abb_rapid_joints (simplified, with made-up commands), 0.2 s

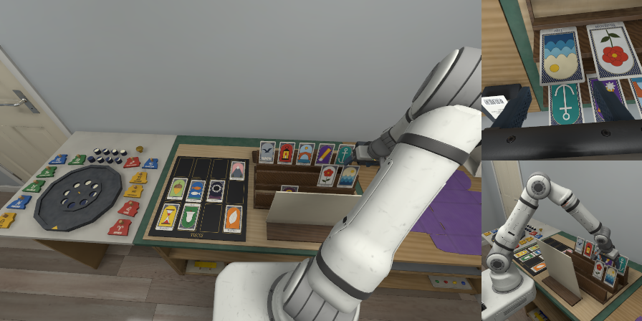R joints 40 31 109 31 25 -63, 531 -325 198, 37 -1 -93, 7 100 1, 79. Torso joints 594. Base. Head 0 48. Camera 3 150 803, 67 0 -74, 0 -100 0
MoveAbsJ [39.6,31.2,109.2,31.5,25.5,-62.7], v10, fine, tool0;
g_MoveTo 78.6;
Set_torso [593.8];
Set_base [0.0,0.0,0.0];
Set_head [-0.1,48.0];

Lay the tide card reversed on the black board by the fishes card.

MoveAbsJ [39.5,31.6,109.0,31.6,25.2,-62.8], v20, fine, tool0;
Set_base [0.2,0.0,0.0];
Set_head [0.1,47.9];
